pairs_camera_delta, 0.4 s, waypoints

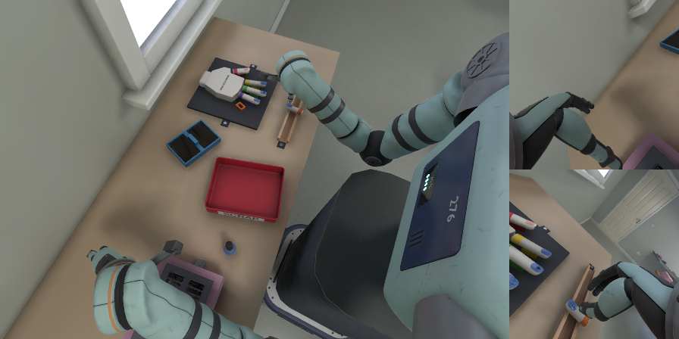R 116 -223 817, -6 43 90, 47 -78 41, 22, tips 13 22 104, 18 57 105, 4 57 105. L -243 183 525, -4 43 90, 90 42 -16, 81, tips 13 10 103, 18 -89 104, 3 -90 105. Base. Camera 1513, 5 -43 -90

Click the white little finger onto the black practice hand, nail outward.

R: position x=+14 y=+9 z=-4 rotation rx=+0.1 ry=+2.0 rz=+2.2 thumb thumb_x=-1 thumb_y=-1 thumb_z=+0 index index_x=+0 index_y=+0 index_z=+0 middle middle_x=+0 middle_y=+0 middle_z=+0 | L: position x=+0 y=+0 z=+0 | base forward=+0 left=+0 turn_left=+0.0
